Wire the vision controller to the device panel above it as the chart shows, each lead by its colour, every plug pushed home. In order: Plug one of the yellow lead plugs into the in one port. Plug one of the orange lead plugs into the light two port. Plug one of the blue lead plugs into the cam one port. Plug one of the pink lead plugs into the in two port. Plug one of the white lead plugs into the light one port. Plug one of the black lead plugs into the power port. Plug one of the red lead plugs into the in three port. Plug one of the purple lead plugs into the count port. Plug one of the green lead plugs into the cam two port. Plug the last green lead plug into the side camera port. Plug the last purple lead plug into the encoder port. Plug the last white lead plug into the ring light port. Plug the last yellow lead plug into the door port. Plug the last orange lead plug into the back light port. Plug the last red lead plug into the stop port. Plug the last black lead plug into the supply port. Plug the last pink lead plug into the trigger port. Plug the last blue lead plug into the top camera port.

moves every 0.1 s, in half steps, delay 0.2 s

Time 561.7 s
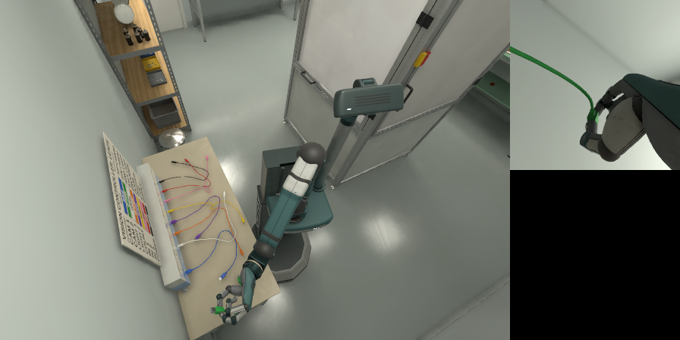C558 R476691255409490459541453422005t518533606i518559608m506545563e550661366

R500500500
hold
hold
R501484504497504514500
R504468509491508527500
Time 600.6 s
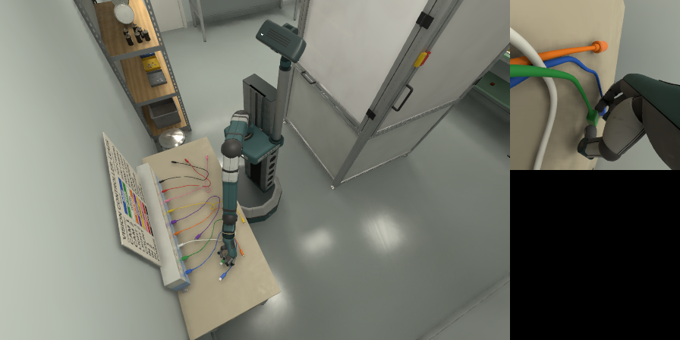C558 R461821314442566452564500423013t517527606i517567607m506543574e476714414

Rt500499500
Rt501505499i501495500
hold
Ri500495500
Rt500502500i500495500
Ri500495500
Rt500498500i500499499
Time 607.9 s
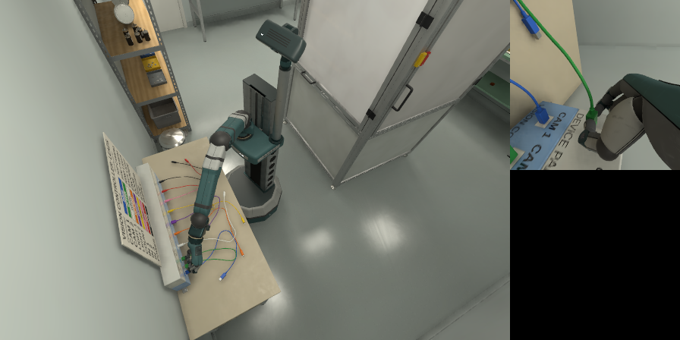C558 R425784301437571467546500411004t521533607i518559609m506546563e464707419

R490500496500502500500
R490502496
R490502496
R490502496
R491502495
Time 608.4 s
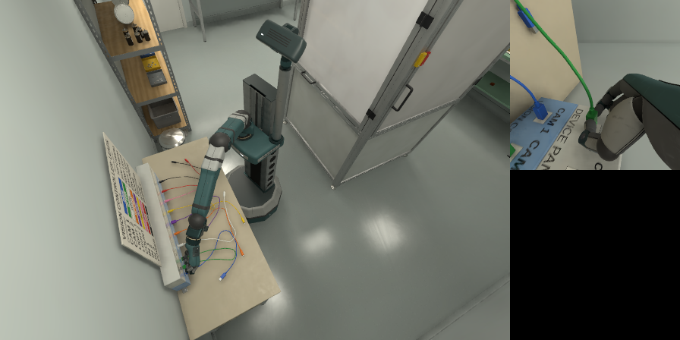C558 R423784300437571468545500411004t520533607i518559609m506546563e463709419

R490502496
hold
R492502497t500521488i505479486
R498502501
R509502505
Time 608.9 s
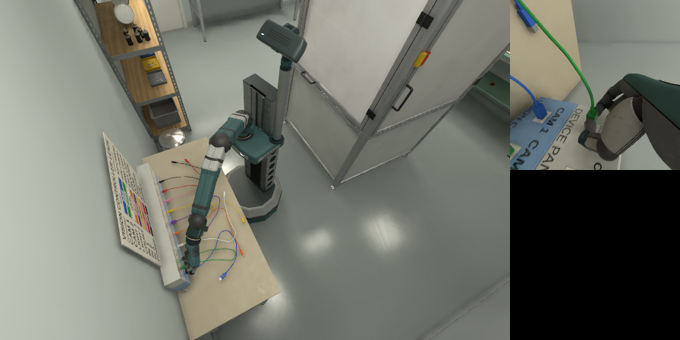C558 R423784300437571468545500411004t521533606i518559608m506546563e463709419

R516500509500498500500
R525498507
R517498506500498500500
R507498501
R502498499
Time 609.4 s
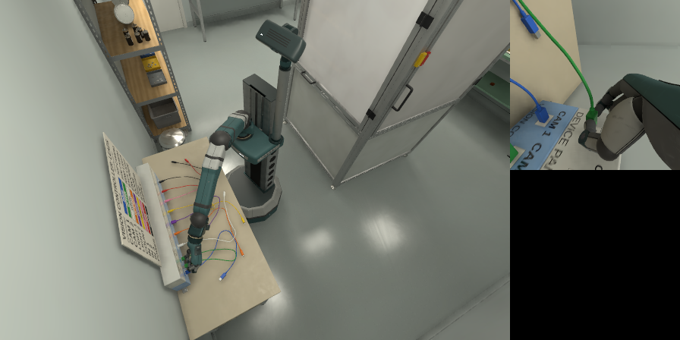C558 R426784302438571467547500412004t521533607i518559609m506546563e464706420

hold
R500500500
hold
R496500500
R492500497
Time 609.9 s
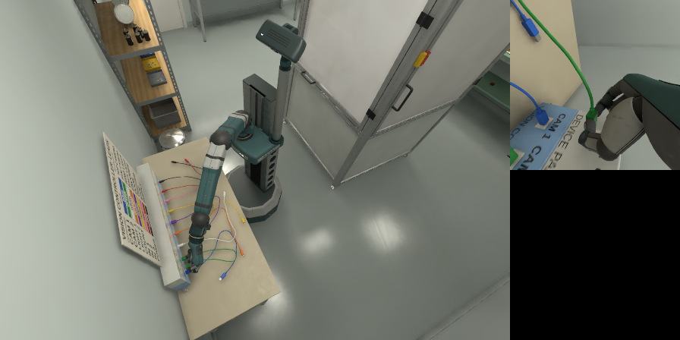C558 R427784301438571467547500412004t521533607i518559609m506546563e464706420

R489502494
R487502494
R487502494500500500500
R490500496500500500500
R490500496
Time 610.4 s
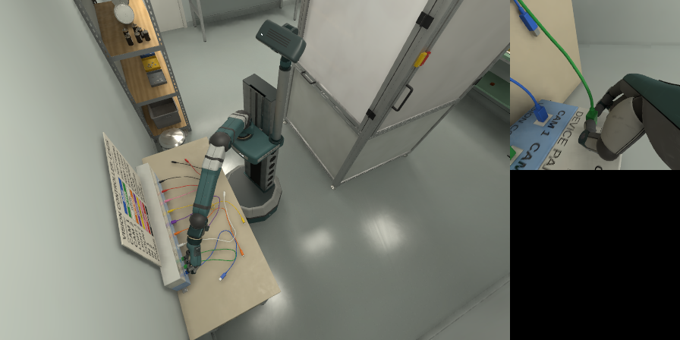C558 R424784300437571468546500411004t521533607i518559609m506546563e463708419

R490502496500502500500
R492504497
hold
R494502496
hold
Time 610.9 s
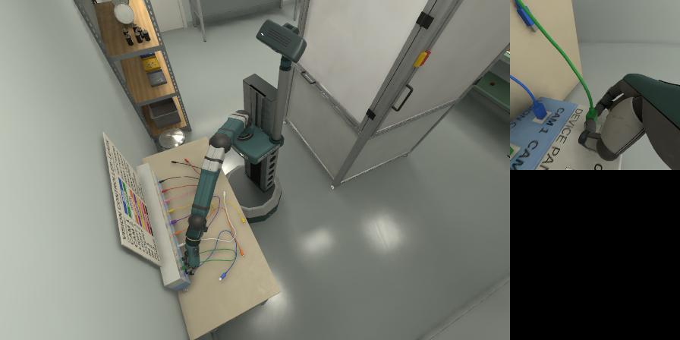C558 R423784299437571468546500411004t521533607i518559609m506546563e463710418

hold
hold
R491502495
R487502494
hold
hold
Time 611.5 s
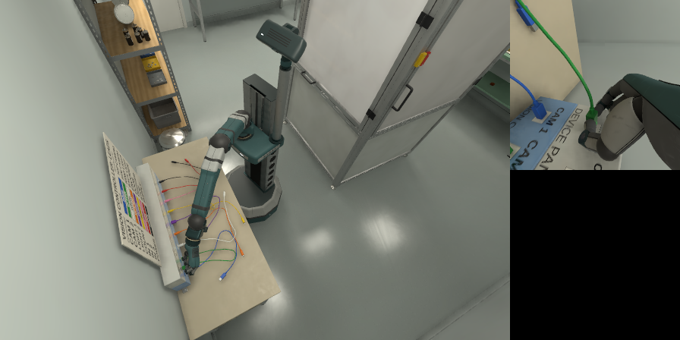C558 R423784299437571468546501411004t521533606i518559609m506546563e462710418

R498504501
R508502503500498500500
R516500509
R522498511
R516496507
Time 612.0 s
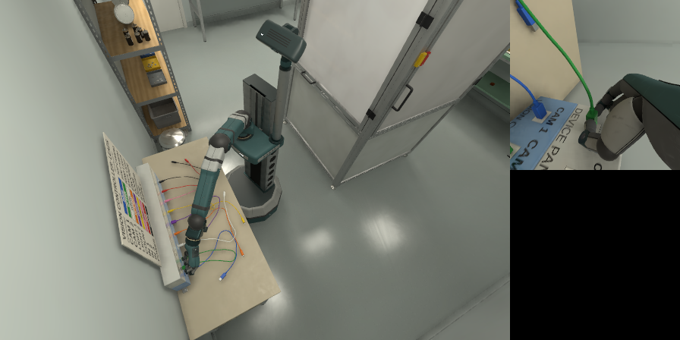C558 R423784299437571468546501411004t520533607i518559609m506546563e463708419

R505500502500500500500
R502502499
R500500500
hold
hold
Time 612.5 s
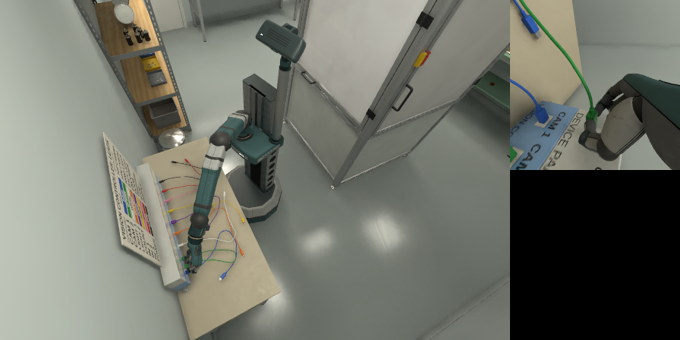C558 R426784301438571467547500412004t520533607i518559609m506546563e464707419

R494498500
R487498501499502498500
R485498500499504498500
R486500497
R490502496
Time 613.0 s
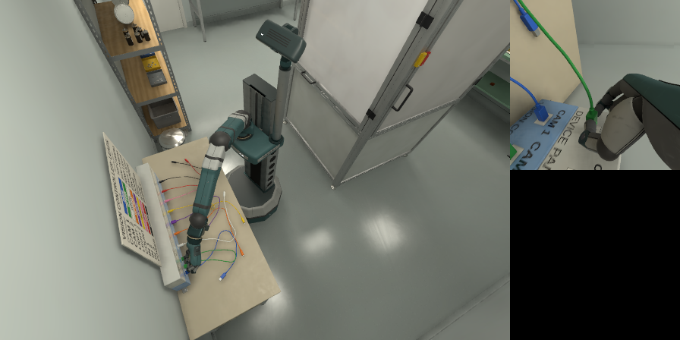C558 R424783301438571468546500411004t520533607i518559609m506546563e463707419

R490502496
R490502496
hold
R490502496
hold
R490502497
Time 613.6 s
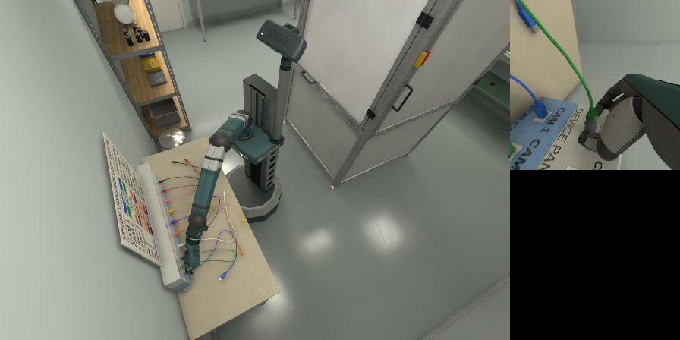C558 R423784300437571468545500411004t521533607i518559609m506546563e463709419

R501502502
R511500506
R522498506500498500500
R525498507500496500500
R516498507
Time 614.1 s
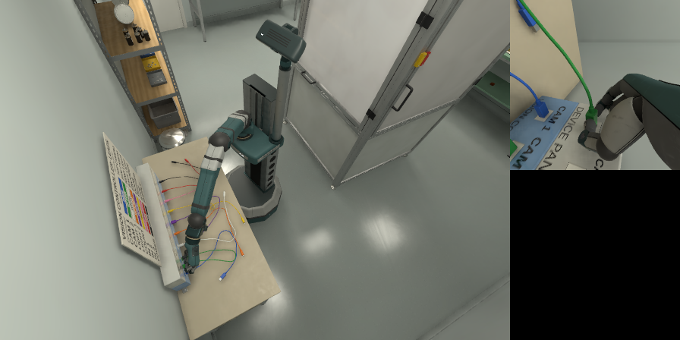C558 R423784301438571468545500411004t521533607i518559609m506546563e463707420

R505500502
R502498499502500499500
R500500500
hold
hold
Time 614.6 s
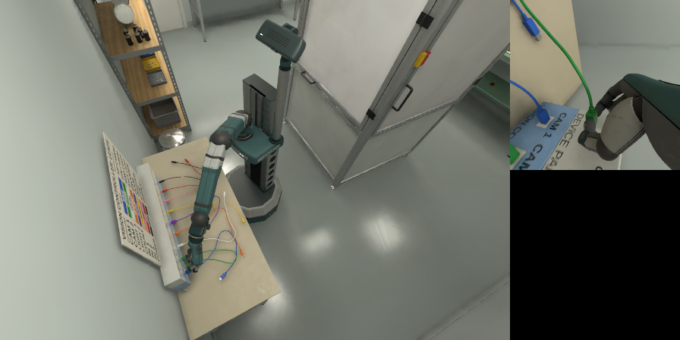C558 R427784302438572468547500412004t521533607i518559609m506546563e464706420

R495502498498498505500
R491504493497496510500
R488504492498494512500
R488504492497494510500
R490504496499498507500
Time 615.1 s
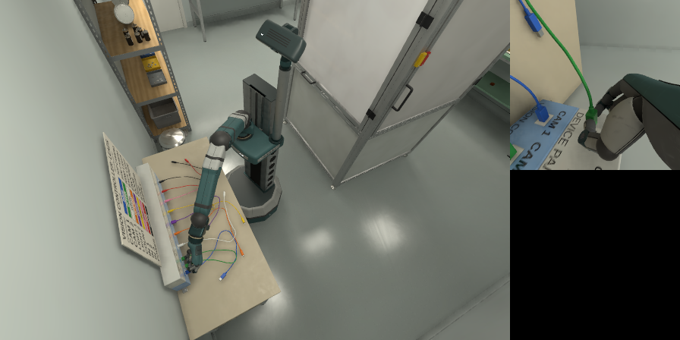C558 R425784300435568465549502413004t521533607i518559609m506546563e464707419

R490502496
R490498496
R490498496
hold
hold
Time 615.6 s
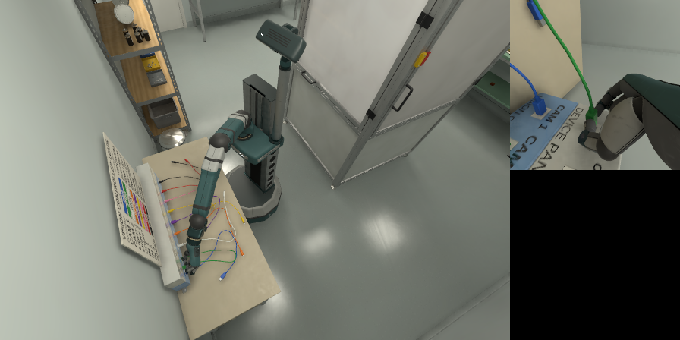C558 R422784299433565464550503413004t521533607i518559609m506546563e463709419

hold
R492498497498500501500
R489498494499500503500
R486498493
R484500493
R482500492498502501500
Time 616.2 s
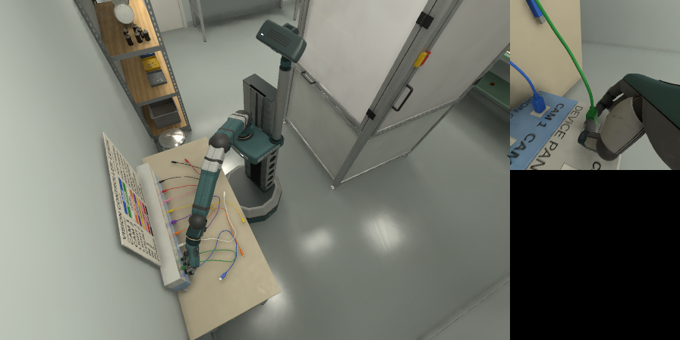C558 R421784299433565464550503413004t521533607i518559609m506546563e462710418

R479500491
hold
R487500494500502500500
hold
hold
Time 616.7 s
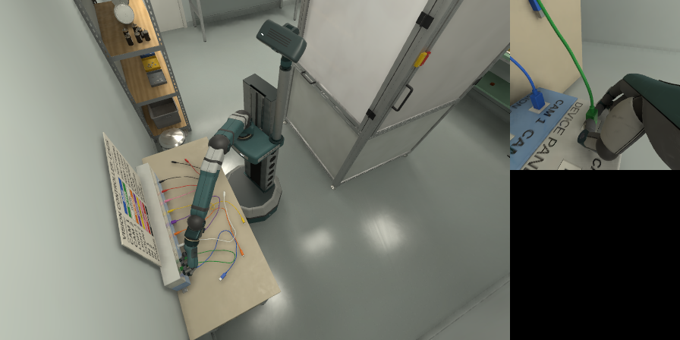C558 R420784298432564464549503413005t522533606i518559608m506546563e462711418

R490500497
R494500500
R500500500500500500500
R503500501
R501500502
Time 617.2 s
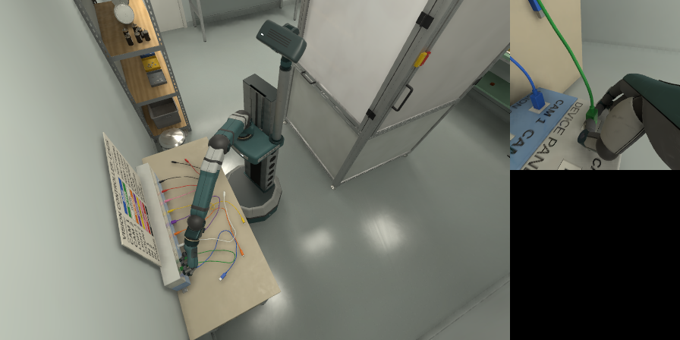C558 R420784298433564464550503413004t521533607i518559609m506546563e462711418

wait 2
Rt499511494i502489494
Rt500500499i500499500
R501498502500500500500t500498500i500502500
R503494503t500495502i499504500
R509482505t498490500i499511499m500499503
R516470509500498500500t497492499i499511498m500499506
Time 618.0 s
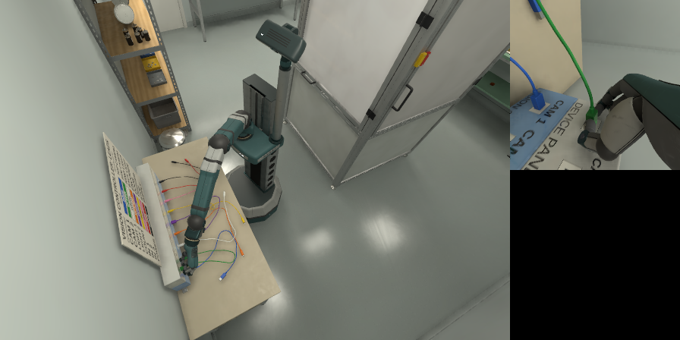C558 R420784298433565464550503413007t521531607i518561609m506546563e462710418

R518466508t497497499i499506499
R516472507500498500500i500501500m500500506
R509484505i500499500m500500505
Rt499500500m500499505
R500498500
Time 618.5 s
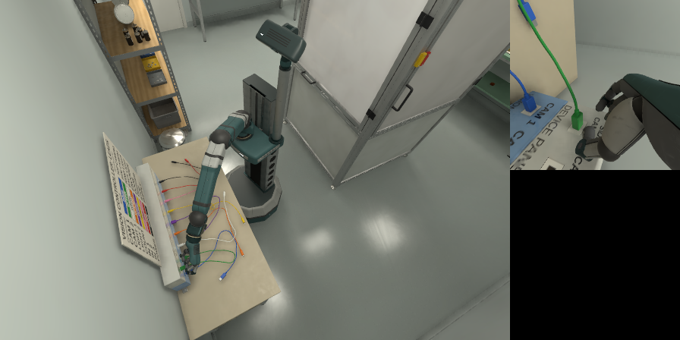C558 R424777300433564463551503414019t518524607i517570608m506544570e464704421

hold
hold
hold
R519498510500498500500
R544496519500494500500
R570492530500492500500
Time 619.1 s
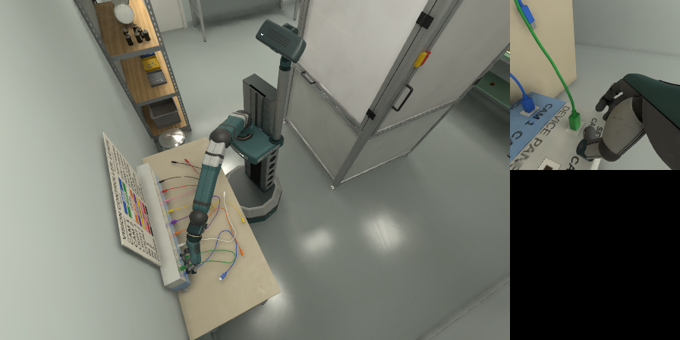C558 R426777301434564462552503414018t517524607i517570608m506543574e465703422

R590492537500488500500
R602496545500486500500
R607498548502486499500
R612504548502484499500
R614508547500482500500
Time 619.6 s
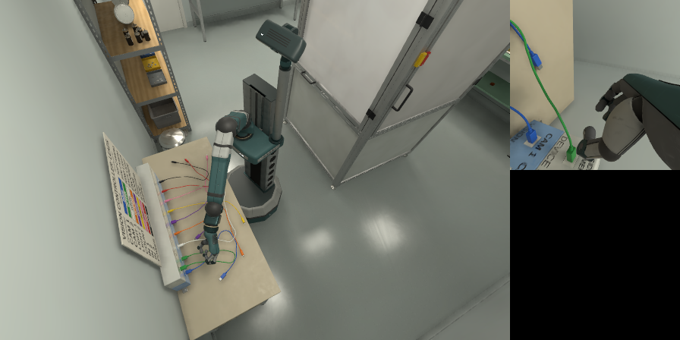C558 R450775311438564455561503421018t517524607i517570608m506543574e474690429

R614510547500482500500
R614512547502482499500
R614514547502482499500
R614514547502482499500
R614514547502480499500
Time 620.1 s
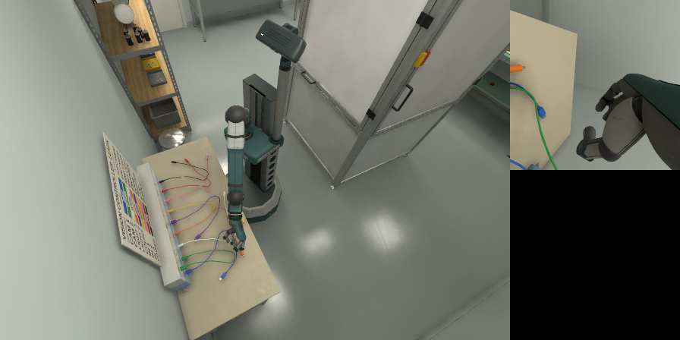C558 R480778324446564445573503432018t517524607i517570608m506543574e484682436

R612516548500480500500
R612522548500480500500
R611526546500480500500
R606528544500480500500
R598528541502482499500
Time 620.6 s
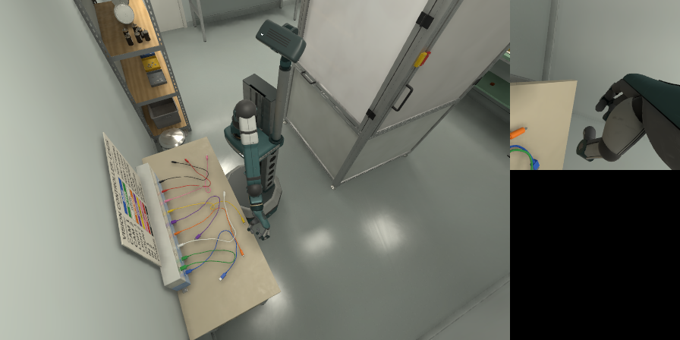C558 R509783336457564436584503447018t517524607i517570608m506543574e494679440

R580524533502484499500
R560518526500488500500
R534510515
hold
hold
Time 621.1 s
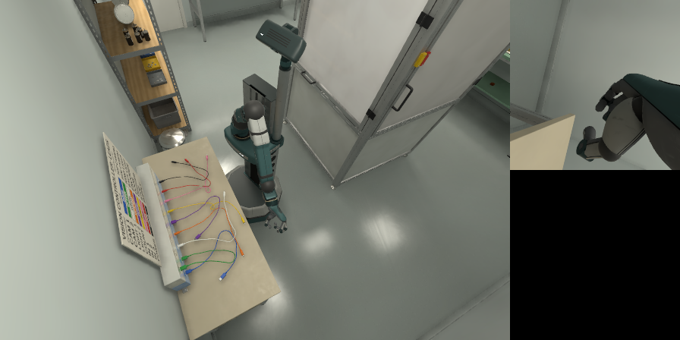C558 R527789344465564432590504457018t517524607i517570608m506543574e501681440

hold
hold
hold
R500498500
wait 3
B497500498
B488500491
R503500501500500500500 B476500480
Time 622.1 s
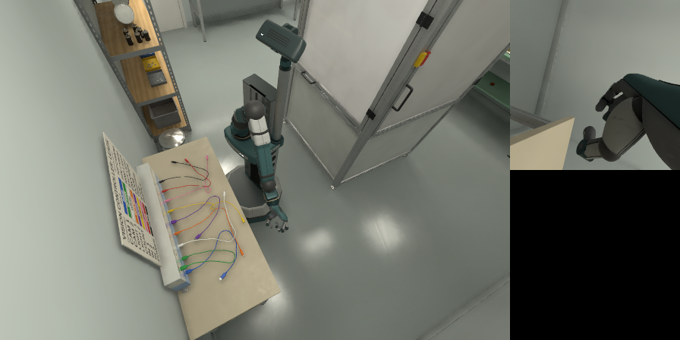C558 R528788344466564432591503458018t517524607i517570608m506543574e502681441

R503498503 B464501466
R499498503 B453503454
B445504448
B439504446
B436505446
